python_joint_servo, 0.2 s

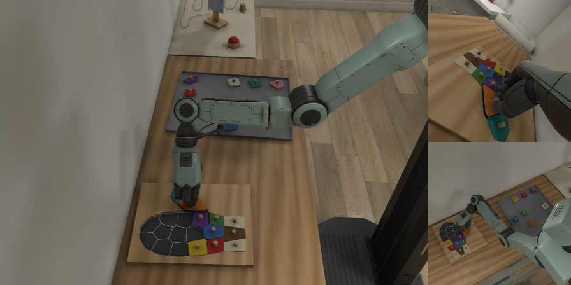R joints -5 39 57 41 -92 -86, 680 190 49, 1 6 -100, -5 100 6, 0, tips 19 42 148, 21 70 150, 8 53 85, -13 49 76. Torso joints 706. Base. Camera 586 976 1046, 3 -72 -70, -100 -5 1
arm.servo_j([-0.086, 0.674, 0.989, 0.709, -1.609, -1.493])
arm.gripper.move(0.000)
arm.move_thumb(0.019, 0.042, 0.148)
arm.move_index(0.021, 0.070, 0.150)
arm.move_middle(0.008, 0.053, 0.085)
arm.move_ring(-0.013, 0.049, 0.076)
torso.move(0.706)
base.move(0.000, 0.000, 0.000)

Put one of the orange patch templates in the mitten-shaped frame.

arm.servo_j([-0.062, 0.654, 0.998, 0.775, -1.592, -1.533])
arm.move_thumb(0.019, 0.044, 0.148)
arm.move_index(0.021, 0.067, 0.150)
base.move(0.000, 0.000, -0.001)
